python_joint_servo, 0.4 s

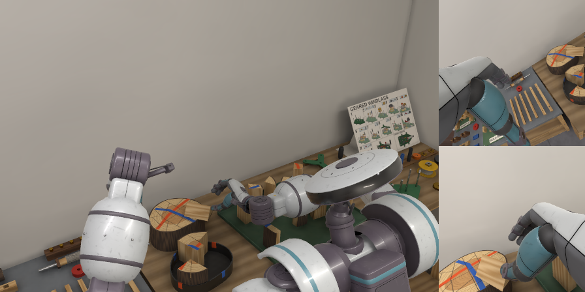R joints 98 35 -89 125 -1 -89 133, 729 30 195, 65 43 -63, 74 -55 38, 53, tips 21 21 153, 30 94 155, 6 95 154. L joints 107 94 -31 122 100 -100 31, 433 477 516, 0 0 -100, -100 0 0, 119, tips 21 14 152, 30 -130 154, 6 -130 154. Torso joints 459. Base. Camera -606 812 1368, 73 -44 -52, -52 -85 -1
right.servo_j([1.705, 0.614, -1.548, 2.185, -0.016, -1.558, 2.330])
right.gripper.move(0.053)
right.move_thumb(0.021, 0.021, 0.153)
right.move_index(0.030, 0.094, 0.155)
right.move_middle(0.006, 0.095, 0.154)
left.servo_j([1.864, 1.636, -0.532, 2.135, 1.745, -1.754, 0.540])
left.gripper.move(0.119)
left.move_thumb(0.021, 0.014, 0.152)
left.move_index(0.030, -0.130, 0.154)
left.move_middle(0.006, -0.130, 0.154)
torso.move(0.459)
base.move(0.000, 0.000, 0.000)

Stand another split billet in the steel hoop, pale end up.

right.servo_j([1.472, 0.605, -1.424, 2.177, -0.182, -1.566, 2.822])
right.gripper.move(0.050)
right.move_thumb(0.021, 0.023, 0.153)
right.move_index(0.030, 0.093, 0.154)
right.move_middle(0.006, 0.093, 0.154)
left.servo_j([1.865, 1.634, -0.531, 2.134, 1.744, -1.757, 0.540])
